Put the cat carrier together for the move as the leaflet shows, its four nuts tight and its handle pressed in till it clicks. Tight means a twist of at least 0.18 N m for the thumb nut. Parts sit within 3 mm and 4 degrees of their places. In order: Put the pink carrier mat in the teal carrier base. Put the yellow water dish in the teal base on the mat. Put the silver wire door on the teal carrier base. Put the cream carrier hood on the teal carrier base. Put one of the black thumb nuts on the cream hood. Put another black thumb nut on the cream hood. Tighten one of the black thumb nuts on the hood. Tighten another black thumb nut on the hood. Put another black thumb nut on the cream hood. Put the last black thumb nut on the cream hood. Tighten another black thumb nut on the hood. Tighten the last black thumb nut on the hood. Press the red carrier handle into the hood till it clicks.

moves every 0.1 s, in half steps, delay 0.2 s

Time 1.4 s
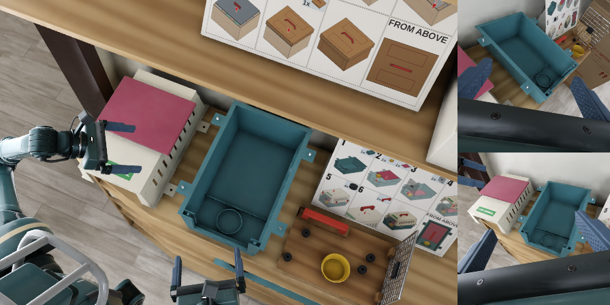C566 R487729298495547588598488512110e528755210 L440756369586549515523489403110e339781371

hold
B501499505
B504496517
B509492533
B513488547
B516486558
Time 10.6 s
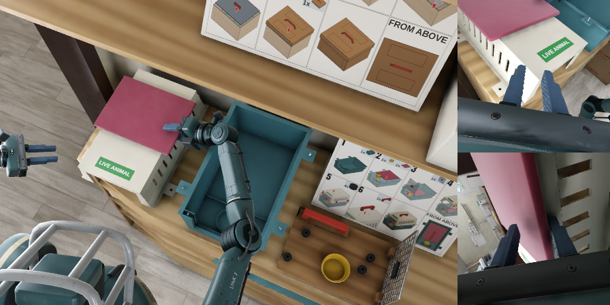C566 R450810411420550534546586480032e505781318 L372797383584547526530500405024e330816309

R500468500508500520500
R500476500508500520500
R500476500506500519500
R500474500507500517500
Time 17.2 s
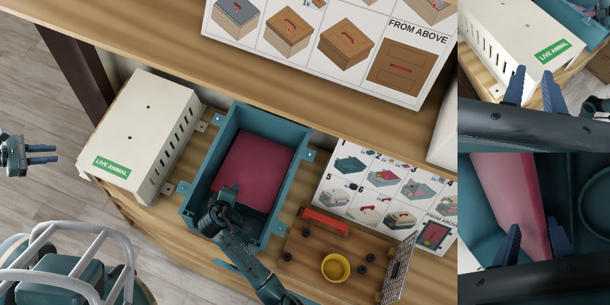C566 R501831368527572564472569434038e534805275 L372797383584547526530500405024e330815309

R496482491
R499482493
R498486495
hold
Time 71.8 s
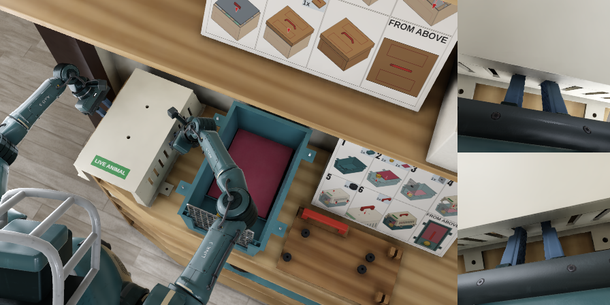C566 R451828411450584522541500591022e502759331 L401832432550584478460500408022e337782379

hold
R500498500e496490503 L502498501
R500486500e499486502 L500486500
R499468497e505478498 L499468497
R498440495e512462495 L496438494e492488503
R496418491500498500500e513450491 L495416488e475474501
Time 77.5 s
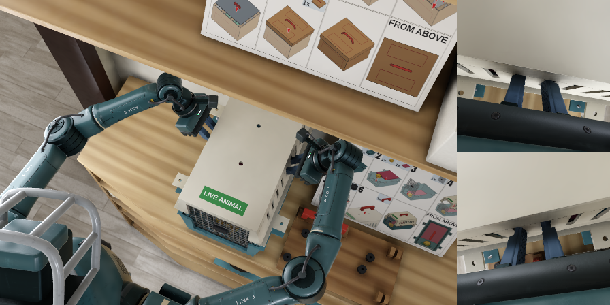C566 R537781369451584523541499591022e536739287 L487786391550584478459500409022e392760379

R502530501 L502530501
R502536501 L502536501
R500538500 L500536500
R498532499 L500532500
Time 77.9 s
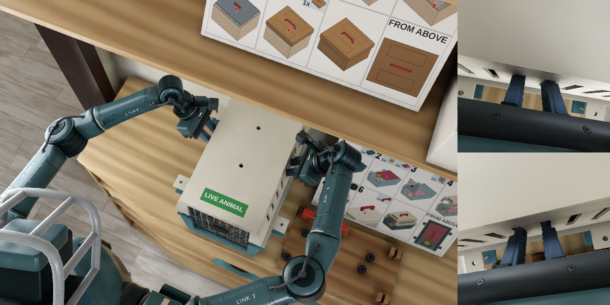C566 R538787370451584523541499591022e537742287 L488791391550584478459500409022e392763379

R499522497 L500522500
R498518499 L500516500
R498516499 L500514500
R500512500 L500512500
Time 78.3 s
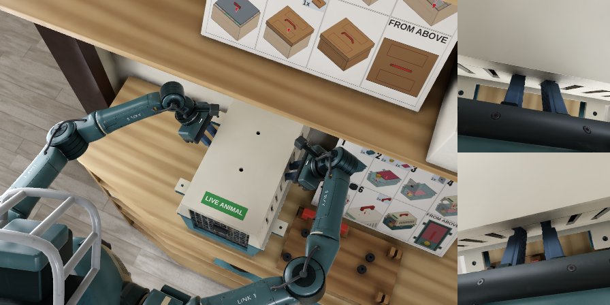C566 R538794370451584523541499591022e537745287 L488798391550584478459500409022e391766379

R500508500 L500508500
R498506499 L500504500
L500502500
hold
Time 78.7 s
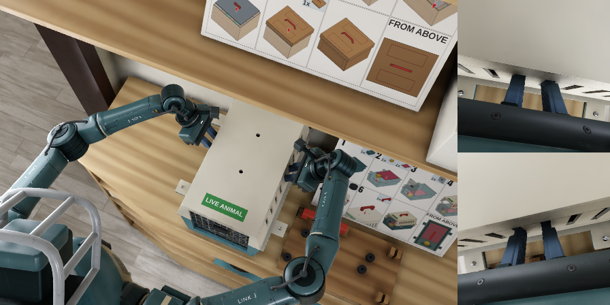C566 R538796370451584523541500591022e537745287 L488800391550584477459500409022e391767379

hold
R489502495 L491500496
R480502490 L481500493
R474502489 L476500490503500499500
R474502489 L475500492
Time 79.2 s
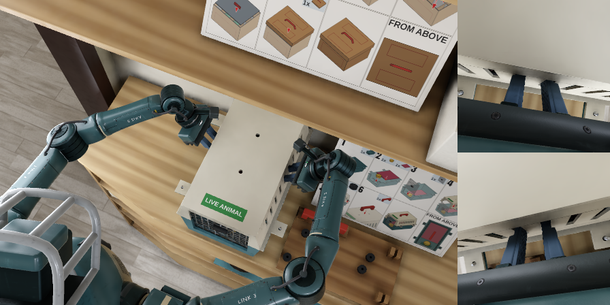C566 R536796369451584523542499591022e538745285 L487800391550584478459500409022e388768380

R479502492 L480500495
R486502493 L488500496
R493502496 L494500499
hold
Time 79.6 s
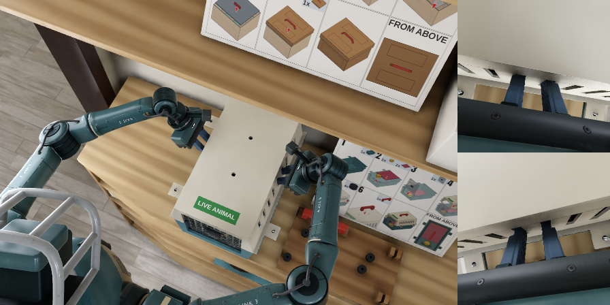C566 R532796368451584523542499591022e539745282 L482800389550584478459500409022e384770381

hold
R500498500498502499500 L500498500500500500500
hold
hold
hold
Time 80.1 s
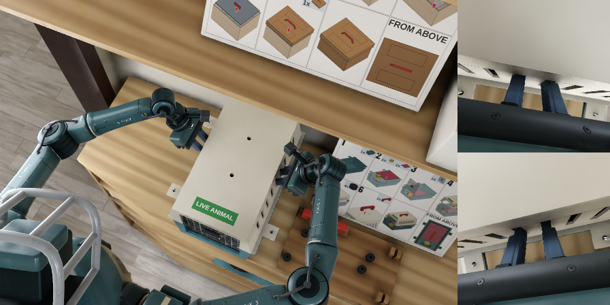C566 R532796367451584523542499591022e539745282 L482800389550584478459500409022e383770381

R500500500500500500510 L500500500500500500510
hold
hold
R500500500500500500497 L500500500500500500497
R504494497 L496494503
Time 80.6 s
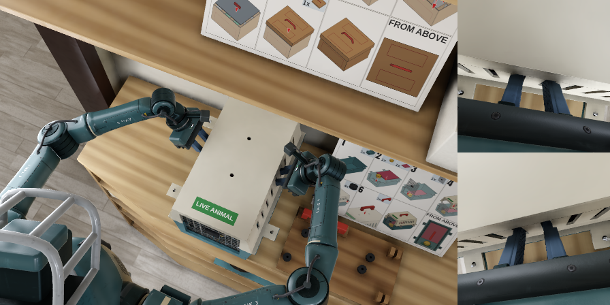C566 R531796367451584523542499591026e539745282 L482800389550584478459500409026e384770381

R512480495499498502500 L486480506502500501500
R521466490 L478466509
R523460489 L475460510
R521466490 L480466508
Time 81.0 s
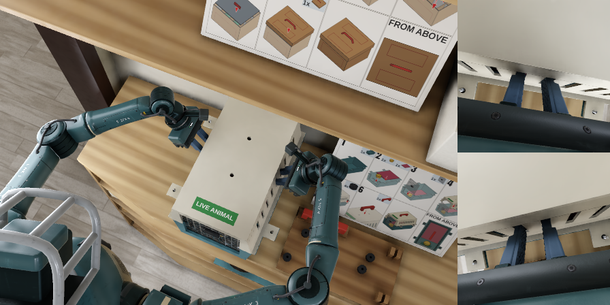C566 R533793367450584523541500591023e539744282 L480798390550584478460500409023e382768382

R511482496 L489484504
L497496501
hold
hold
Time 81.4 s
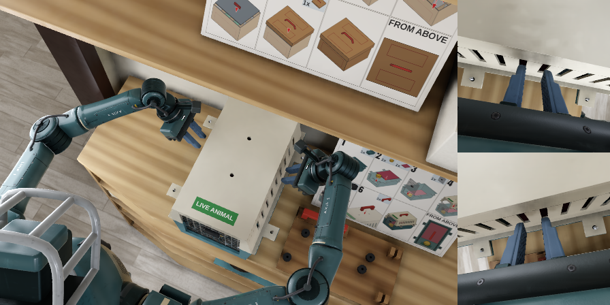C566 R537788365450584523541499591023e539743281 L476792391550584478459500409023e380766383

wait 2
R500502500
hold
R500502500
hold
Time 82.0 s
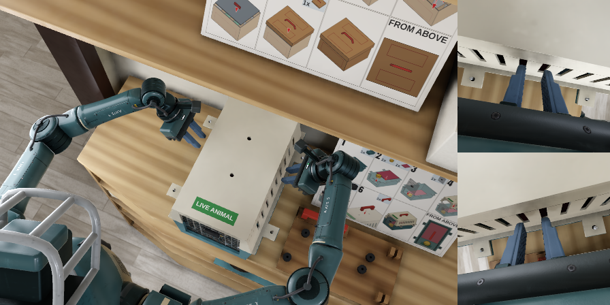C566 R536788365450584523541500591023e539743281 L476792391550584478459500409023e380766383

hold
R505476498500500500511 L497476501500500500511
R507448499 L492450503
R504422504500502500500 L482426505501496498500
R496412513502506501500 L472422506501490498500
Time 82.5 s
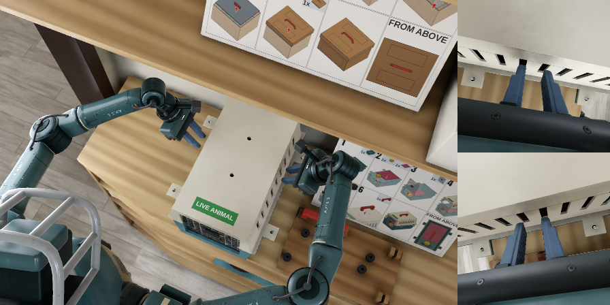C566 R537785365450584523541500591030e538741282 L476788391550584478459500409030e380763384

R470424539503516504500e487464513 L455440509500476500500
R442450563504524504500 L439472510498460499500
R425462579505528507500 L425490512499452497500
R422466584505532507500 L420496512500448496500
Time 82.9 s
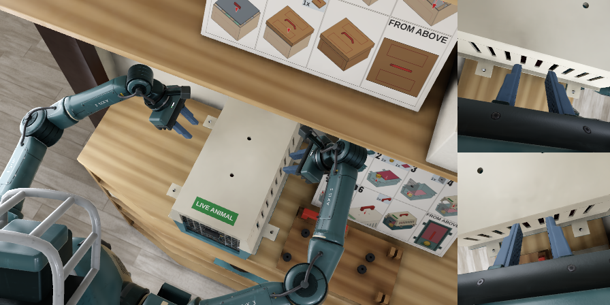C566 R533768370451583528548499587034e536734285 L468775393553584486472501404034e370758386

R422468584505532507500 L421498510500446496500
R422468584507532508500 L420500509499446497500
R422468584507532508500e471470539 L419500511497446496500
R426468582506530505500 L422500513497448496500
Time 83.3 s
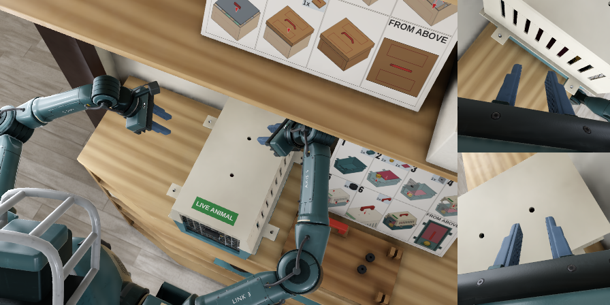C566 R516761388455579542567499574034e532731293 L451773395557582508511502401034e349759386

R440474566504526504500 L435500510498456499500
R459482547504518504500 L454500506500470500500
R481490524503510504500 L479500503500484500500
R495498506 L494500499
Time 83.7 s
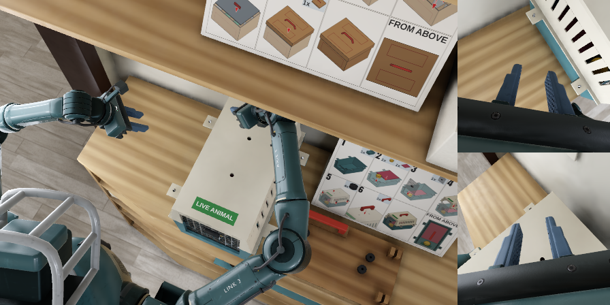C566 R501755404461575553581500559034e525725301 L435773397553581527545500411034e337758384

hold
hold
hold
B500499500
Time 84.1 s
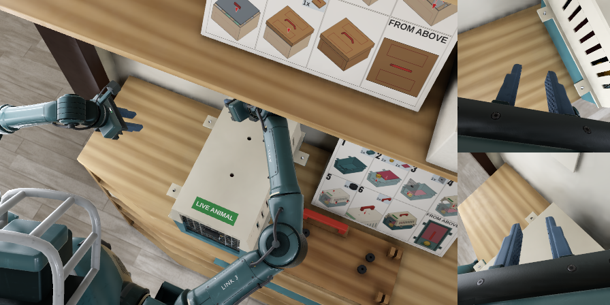C566 R500754406462574555583500556034e525725301 L434773397551581529549500413034e337758383

B499496500
B498493500
B497490500
B497488500
B497485501
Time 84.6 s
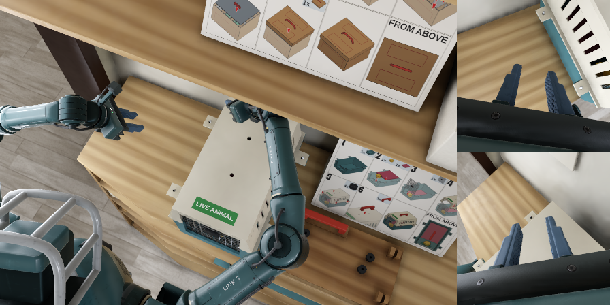C566 R501754405462574555583500556034e527725299 L435773396551581529549500413034e339758382

B496483501
B495480500
B494478500
B494476501
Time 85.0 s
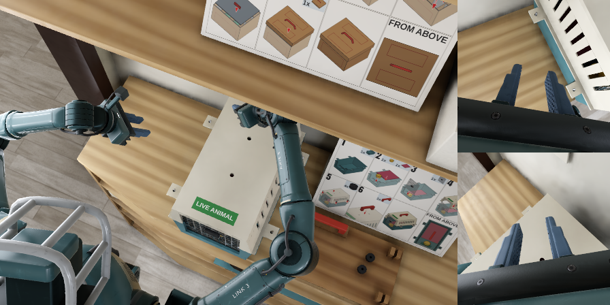C566 R507754401462574555582500557034e533725295 L441773392551581529549500413034e345758377

B494474501
B493472501
B492470500
B492468500
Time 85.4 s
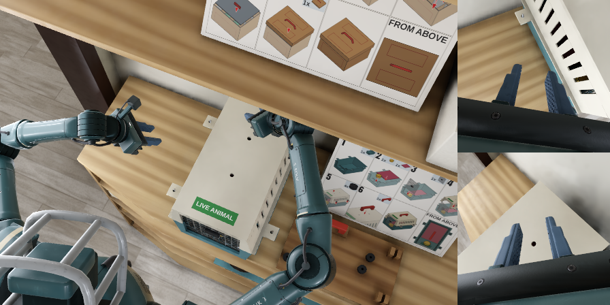C566 R515754394462574555582500557034e542725288 L449773385551581529549500413034e354758370

B492466501
B491465501
B491464501
B491463501
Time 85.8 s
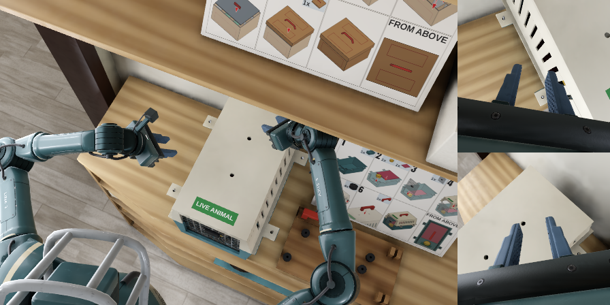C566 R527754385462574555582500557034e554725279 L461773376551581529549500413034e366758360

B491462501
B490461501
B490460501
B490461501
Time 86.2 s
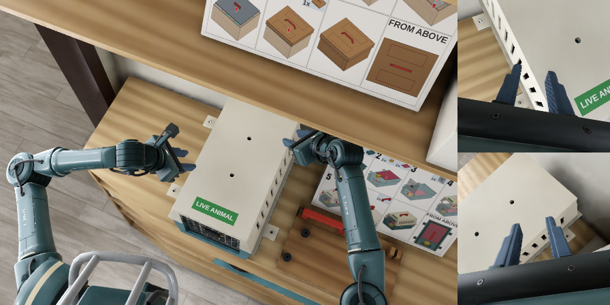C566 R540754375462574555582500557034e568725269 L474773366551581529550500413034e379758350

B490461501
B490461501
B491461501
B491461501
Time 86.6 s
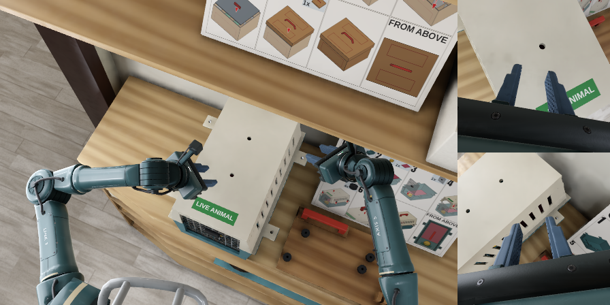C566 R554754364461574555582500557034e582725259 L488773355551581529550500413034e393758339

B491462500
B491464500
B491464501
B491465501
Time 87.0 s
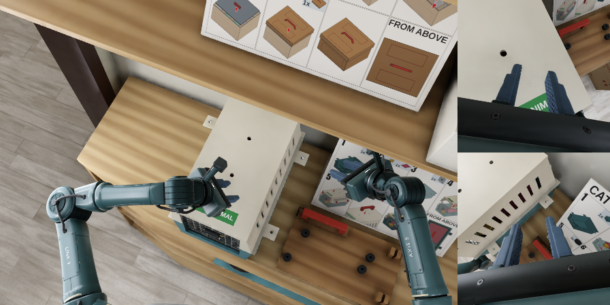C566 R568754354461574554582500558034e596725248 L502773345551581529550500413034e407758328

B491466501
B492469501
B493470501
B493471501
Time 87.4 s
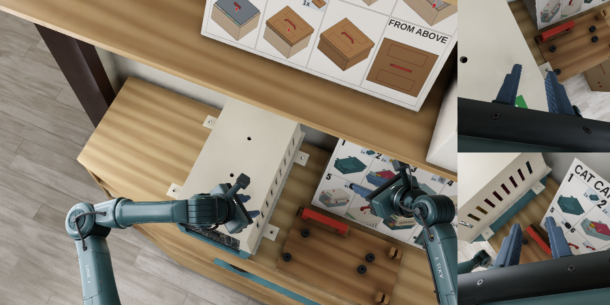C566 R580754345461574554582500558034e608725240 L514773335551581530550500414034e419758319

B493473500
B494476500
B495478500
B495481501
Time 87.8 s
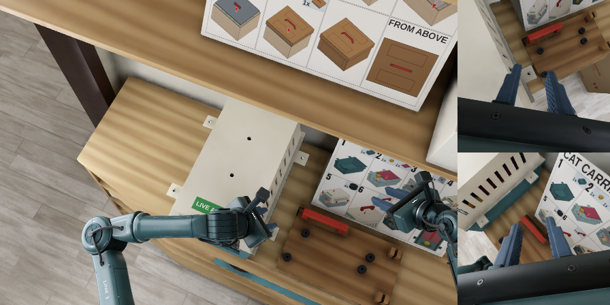C566 R590754337461574554582500558034e618725232 L524773327551581530550500414034e428758311

B495483501
B496485500
B497487500
B498491500
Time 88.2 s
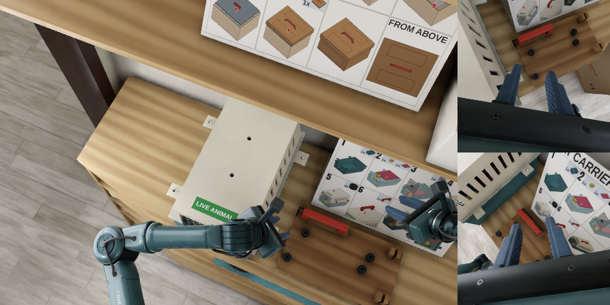C566 R596754332461574554581500558034e624725228 L531773322551581530551500414034e435758306

B499493500
hold
hold
L499500502
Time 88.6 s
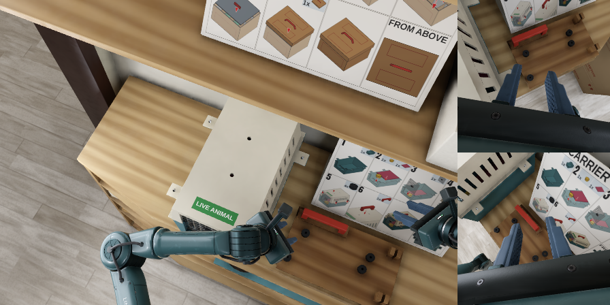C566 R600754330461574554581500558034e627725226 L534773320551581530551500414034e437758305

hold
hold
L503504499
L507520490500494500500
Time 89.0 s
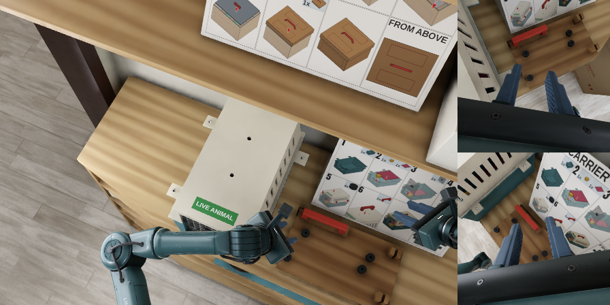C566 R599754330461574554581500558034e627725226 L534773321551581530550500414034e437758305

L516542481501488498500
L527570469501482498500
L533590461501476498500
L537598458501472498500
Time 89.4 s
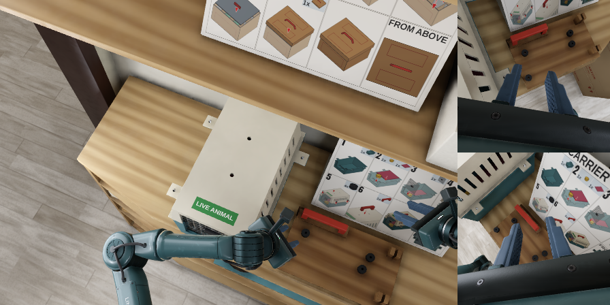C566 R600754330461574554581500558034e627725226 L536780318549580533556500417034e440762305

L535596461501474498500
L525594472501478498500
L510594489501482498500
L488592519501488498500
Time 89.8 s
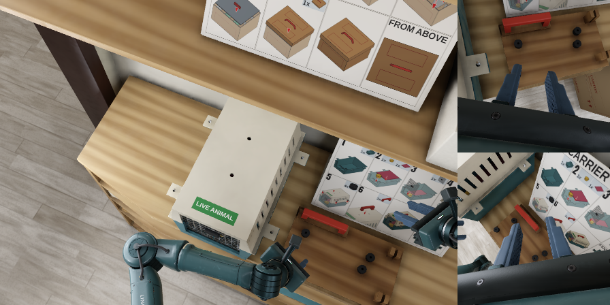C566 R600754330461574554581500558034e627725226 L544801309543580543570500429034e450773306

L473590540501494498500
L470584543e453524481
L477578533e465518485
L486564520
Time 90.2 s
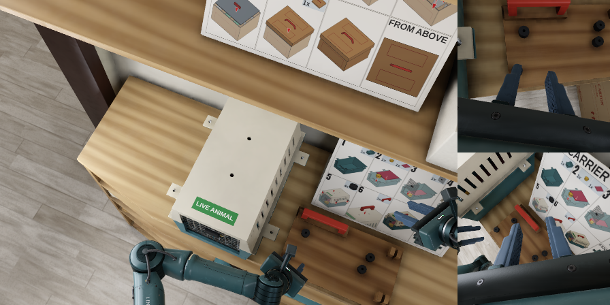C566 R600754330461574554581500558034e627725226 L541821313540579546576500435034e444782302

L495546506
L499524502
hold
hold
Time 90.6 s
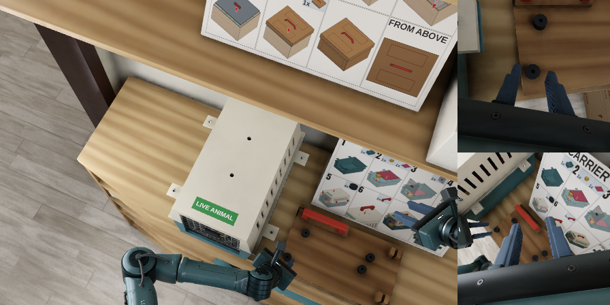C566 R600754330461574554581500558034e627725226 L538833317541579546575500434034e442785300

L506516505500504500500
L511532510500508500500
L514540512500510500500
L513536509500510500500
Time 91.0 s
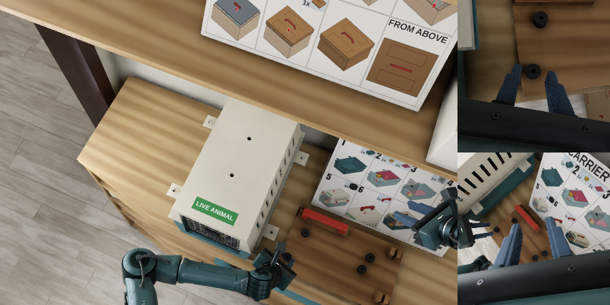C566 R600754330461574554581500558034e627725226 L539836318541579546574500433034e442786299

L509522504500506500500
hold
hold
hold
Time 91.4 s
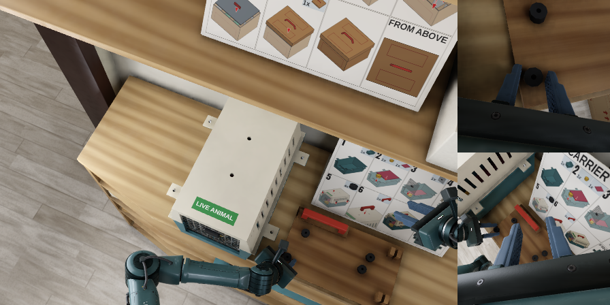C566 R600754330461574554581500558034e627725226 L541842319544579543570500429034e443788299

L499500502500500500482
hold
hold
hold
hold
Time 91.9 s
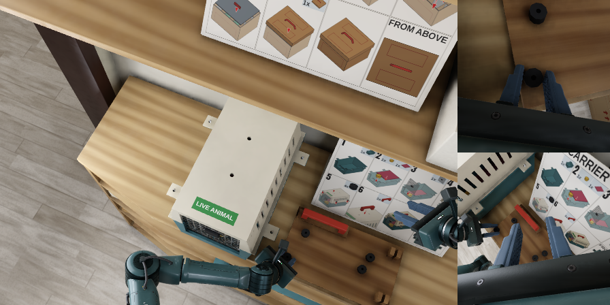C566 R600754330461574554581500558034e627725226 L541842319544579543570500429026e443788299

hold
R490510502500498500500 L500490496
R474530503500494500500 L502474487
R451556505498490499500 L504454478
R431580508499488497500 L509436469e511474514
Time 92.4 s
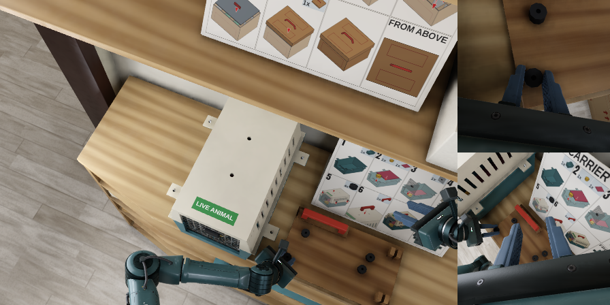C566 R598756331460574554581500559034e627726227 L541840319544579543570500429025e443787299

R417594510499484497500 L514418462500502500500
R415596509498484499500 L517404461499504502500
R415598509496484498500 L518392464499506502500
R417598510496484498500 L517388470500508500500
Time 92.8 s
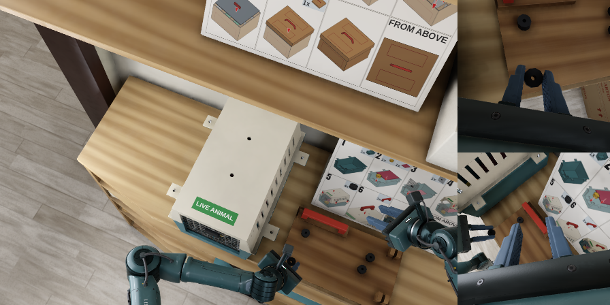C566 R583773333456576549574500567034e624732234 L543825312544579543570500428025e446781302

R417596510499482497500e465538547 L502390487500508500500e507442517
R421596510499484497500 L481396511500508500500e479438512
R438602507499484497500 L461400534500508500500
R463610502498484499500 L447406548500508500500
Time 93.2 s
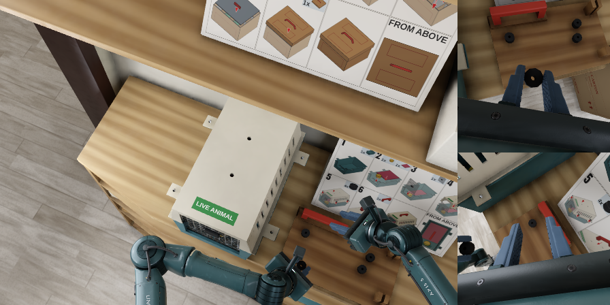C566 R565795335452577541565500576034e617741245 L545801308546579541566500425025e448769306

R483614498498486499500 L439412555500510500500
R495606497499492497500 L430426555500508500500
R498584499501496498500 L416446552500508500500
R500554500 L403468552500508500500
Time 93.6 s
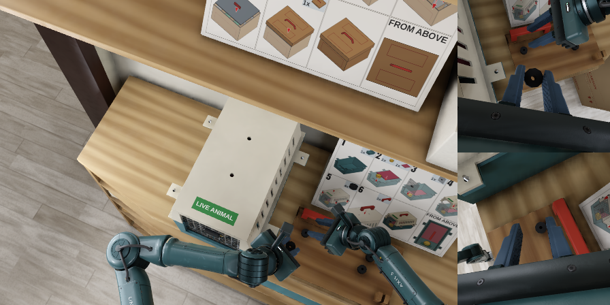C566 R557819336449579535556500583034e612756250 L533781318549579537560500420025e433760303

R500524500 L395488550500508500500
L388498549500508500500
L385502548500508500500
R500500500 L384504549502508501500
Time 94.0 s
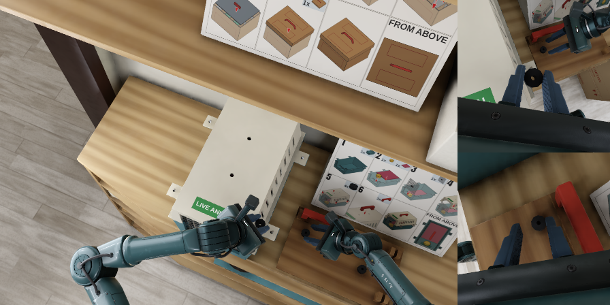C566 R557829336449579534555500583034e611761250 L511774329551579534556500417025e413759292

L386502550502508501500
L387502549499508502500
L387502549499508502500
L384502549500508500500
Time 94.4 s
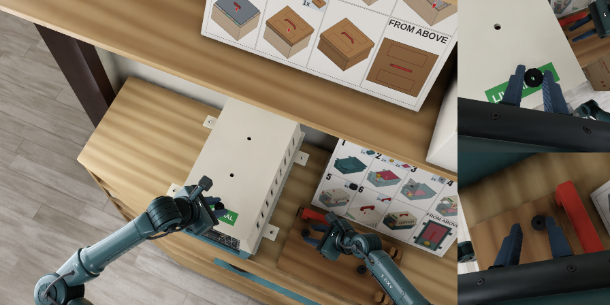C566 R557829336449579535556500583034e611761250 L486775340553579531551500414025e400758279

L391508549502508501500
L401520547502508501500
L425544543
L454574539500502500500
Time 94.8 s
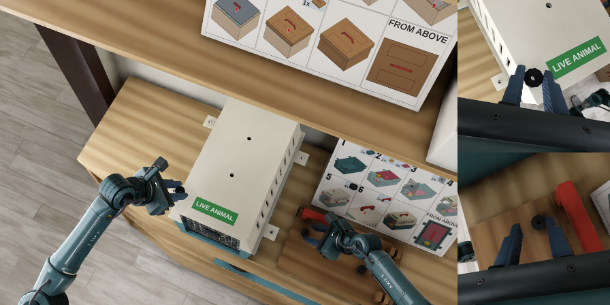C566 R557829336449579535556500583034e611761250 L461776351555579528545500411025e396757273

L479596534
L493606528
L498596517
L499566506e501504503
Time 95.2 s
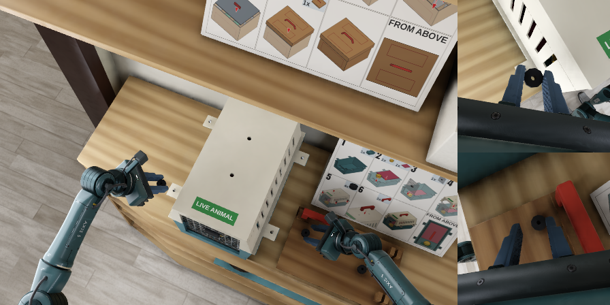C566 R557829336449579535556500583034e611761250 L451793358556579527544500410025e397760274

L500538500
L500512500
hold
hold
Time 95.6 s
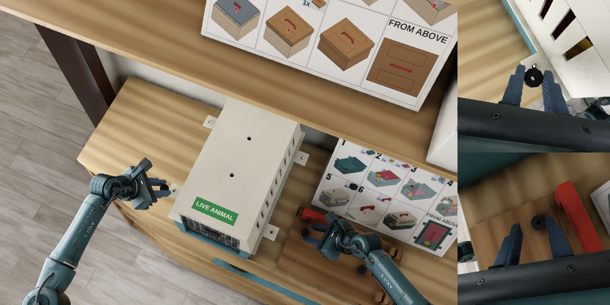C566 R557829336449579535556500583034e611761250 L451806360555579527544500410025e397760274

R496518504500504500500
R490536511500508500500
R489542513500508500500
R490538511500508500500
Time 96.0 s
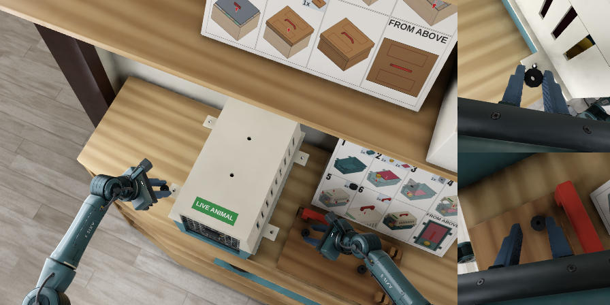C566 R556832336450579536557500582034e609763251 L451806360555579527544500410025e397760274

R495524506
hold
hold
R500500500
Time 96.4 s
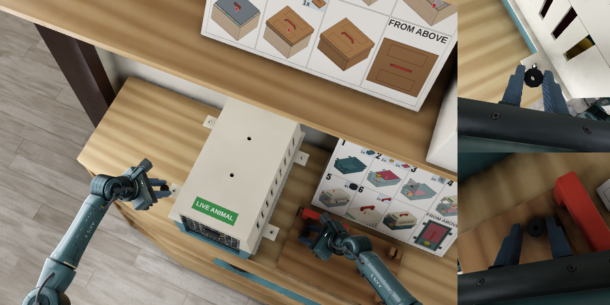C566 R555839338451579538561500579034e606767252 L451806360555579527544500410025e397760274

R500500500500500500482 L500502500
hold
hold
hold
R500498500
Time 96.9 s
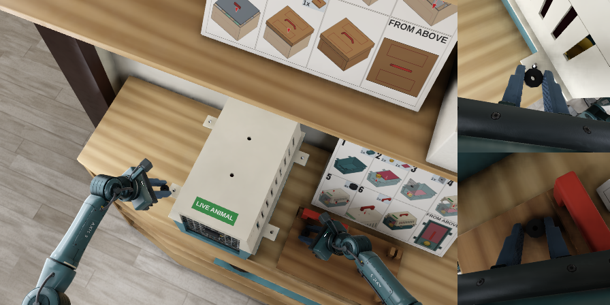C566 R555839338451579538561500579024e607767252 L451806360555579527544500410025e397760274

R500484500
R502464501500500500492
R502442501
R497426501e509442500
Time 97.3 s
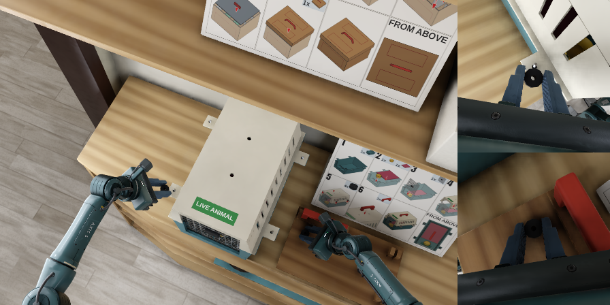C566 R555836338451579538561500579023e607764252 L451806360555579527544500410025e397760274

R485420495e507436499 Le500502500
R470418485500498500500
R450416475499496502500
R436416468499494502500
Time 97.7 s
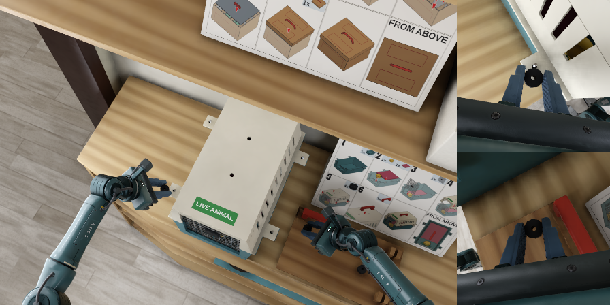C566 R552820337451579538561500579023e609751252 L451806360555579527544500410025e397761274

R428416464500494500500
R432422466500494500500
R444450472
R459486480
